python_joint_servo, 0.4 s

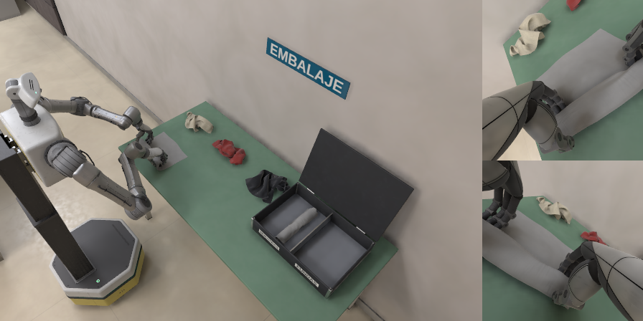R joints 22 30 -60 115 -6 -86 75, 535 -105 30, 8 -1 -100, 99 -9 8, 32, tips 14 24 135, 25 71 136, 6 73 136, -11 63 131. L joints 42 33 -61 106 40 -89 66, 552 86 35, -41 4 -91, -91 8 41, 55, tips 13 -15 134, 25 -86 136, 7 -87 135, -12 -87 131. Torso joints 792. Base. Camera -89 -1423 1603, 47 47 -75, 73 -69 2
right.servo_j([0.387, 0.522, -1.049, 2.014, -0.111, -1.505, 1.304])
right.gripper.move(0.032)
right.move_thumb(0.014, 0.024, 0.135)
right.move_index(0.025, 0.071, 0.136)
right.move_middle(0.006, 0.073, 0.136)
right.move_ring(-0.011, 0.063, 0.131)
left.servo_j([0.733, 0.568, -1.068, 1.859, 0.700, -1.556, 1.160])
left.gripper.move(0.055)
left.move_thumb(0.013, -0.015, 0.134)
left.move_index(0.025, -0.086, 0.136)
left.move_middle(0.007, -0.087, 0.135)
left.move_ring(-0.012, -0.087, 0.131)
torso.move(0.792)
base.move(0.000, 0.000, 0.000)

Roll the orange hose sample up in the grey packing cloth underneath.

right.servo_j([0.440, 0.505, -0.975, 2.001, 0.115, -1.584, 1.236])
right.gripper.move(0.017)
right.move_thumb(0.017, 0.051, 0.128)
right.move_index(0.023, 0.055, 0.131)
right.move_middle(0.006, 0.064, 0.133)
right.move_ring(-0.011, 0.064, 0.131)
left.servo_j([0.679, 0.590, -1.100, 1.926, 0.515, -1.495, 1.209])
left.move_thumb(0.012, -0.015, 0.134)
left.move_middle(0.007, -0.086, 0.135)
